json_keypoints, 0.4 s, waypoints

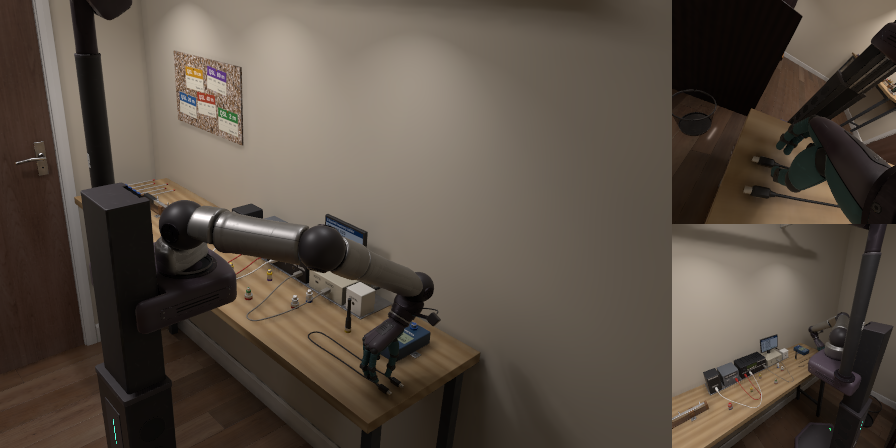R 382 -361 45, -5 -10 -99, -97 23 2, 25, tips 15 27 125, 24 67 126, 6 67 126, -10 40 66, -21 39 59. Base. Camera -537 -1163 969, 62 67 -40, 74 -67 4
{"arm": {"points": [387.6, -349.0, 163.8, 403.8, -366.2, 44.0, 359.8, -355.7, 45.1], "thumb": [15.0, 26.9, 124.8], "index": [23.5, 67.3, 125.6], "middle": [6.4, 67.2, 126.0], "ring": [-9.8, 40.3, 66.0], "little": [-21.1, 38.7, 59.2]}, "base": [0.0, 0.0, 0.000]}

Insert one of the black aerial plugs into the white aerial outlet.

{"arm": {"points": [387.1, -353.2, 134.0, 404.2, -370.3, 14.3, 359.3, -359.5, 15.2], "thumb": [14.9, 27.1, 124.8], "index": [23.6, 67.3, 125.6], "middle": [6.4, 67.2, 125.9], "ring": [-10.0, 40.4, 66.5], "little": [-20.9, 38.7, 59.3]}, "base": [-0.1, 0.7, 0.000]}
